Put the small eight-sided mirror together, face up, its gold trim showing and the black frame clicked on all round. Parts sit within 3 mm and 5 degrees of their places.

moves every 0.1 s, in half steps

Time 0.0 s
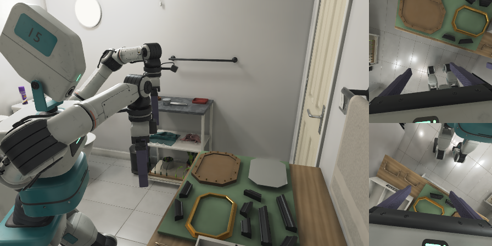C521 R468606419500600500488500599128e431551355 L469591498500600500512500401128e417537551

hold
B500500503
B499500512
B499500524
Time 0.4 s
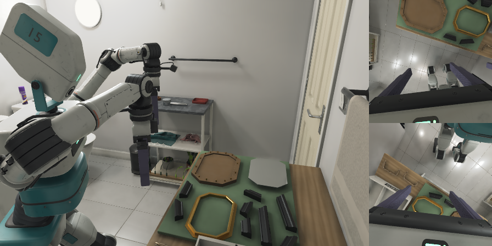C521 R468606422500600500485500599128e433551356 L467591501500600500515500401128e415537552

L499500503 B499500536
R501500502 B498500547
B497500556
R499500503 L498500501 B497500563
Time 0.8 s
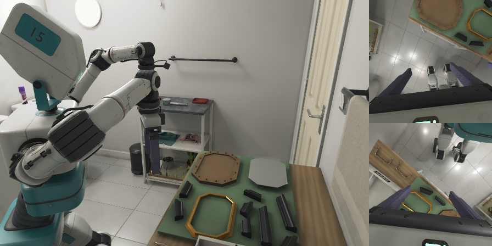C521 R472606438500600500470500595128e446551366 L459591516500600500530500405128e401537558

L498500501 B497500569
B497500573
B497499575
B497499574
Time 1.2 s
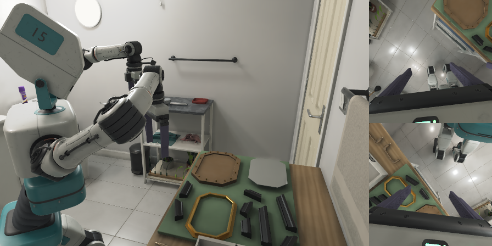C521 R473606463500600500449500586128e464551386 L442591536500600500551500414128e377537563

B497500572
B497500568
B498500562
B498500553
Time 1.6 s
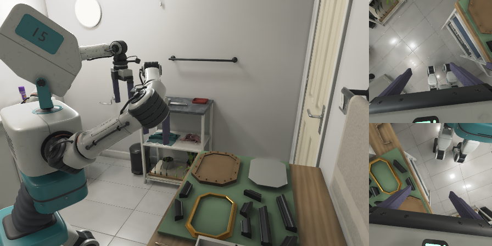C521 R469606485500600500433500574128e476551409 L424591550500600500567500426128e354537563

B498500544
B498500534
B499500523
R501500497 L502500499 B500500511
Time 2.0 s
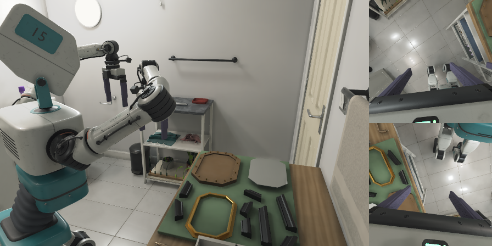C521 R466606494500600500426500567128e480551421 L415591555500600500574500433128e341537561

L503500498 B504500502
B513500498
B524500497
B535500497
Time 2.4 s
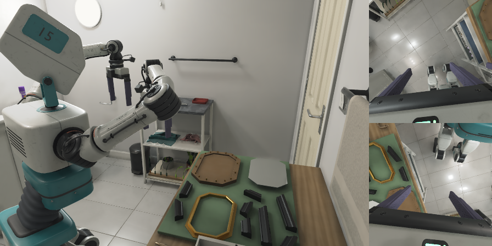C521 R471606498500600500426500568128e484551424 L421591559500600500574500432128e346537565

L502502503 B545500497
B553500497
B558500496
B562499495
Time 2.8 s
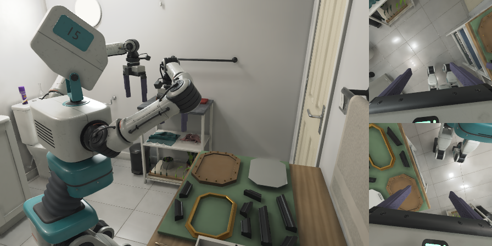C521 R488606515500600500427500569128e499551440 L438591577500600500573500431128e362537582

B564499495
B564500496
B561500496
B556500496
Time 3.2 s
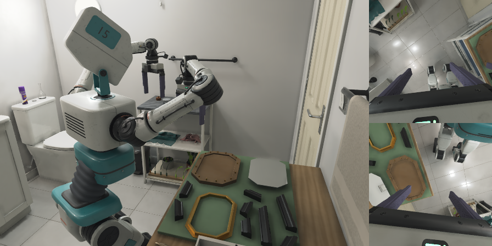C521 R508606534500600500428500570128e518551459 L459591596500600500572500430128e383537602

B550500496
B542500497
B533500497
R499498498 B522500498
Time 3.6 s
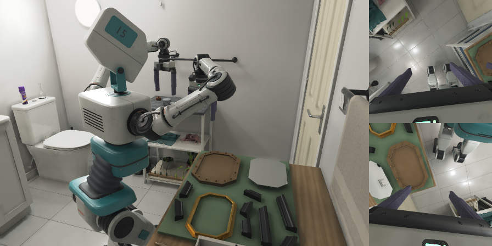C521 R521606546500600500429500570128e531551472 L473591608500600500571500430128e398537617

B511500499
B503500497
B501500490
B503500481
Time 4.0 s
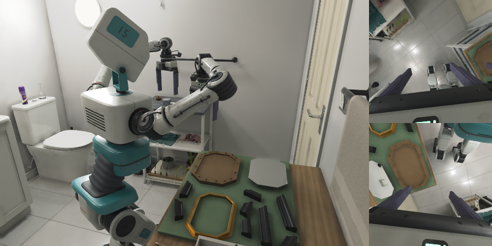C521 R522606545500600500430500572128e533551472 L476591608500600500570500428128e402537619

R502502499 B507499471
B510499461
R502500499 L502500499 B511500452
L502500499 B512500445
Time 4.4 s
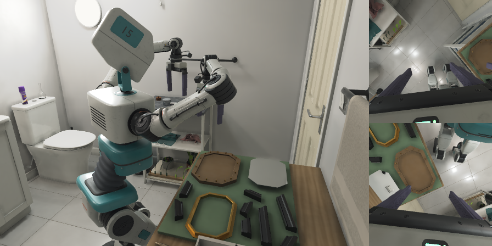C521 R529606533500600500440500580128e530551461 L491591602500600500560500420128e417537622

B514499439
R502500499 B515499433
B516499428
R499500498 L501500497 B517499425
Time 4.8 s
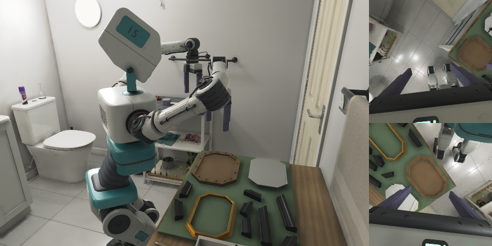C521 R535606513500600500459500591128e521551443 L513591589500600500541500409128e444537624

B517499423
B517499422
B517499422
B517499424
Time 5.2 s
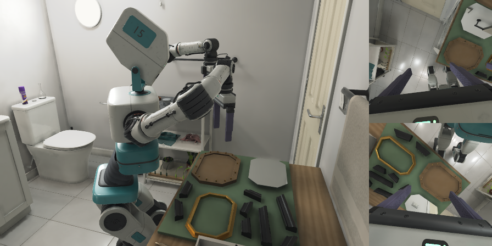C521 R537606489500600500482500598128e507551424 L534591568500600500518500402128e475537619

B516499427
B515499431
B514499435
B513499442
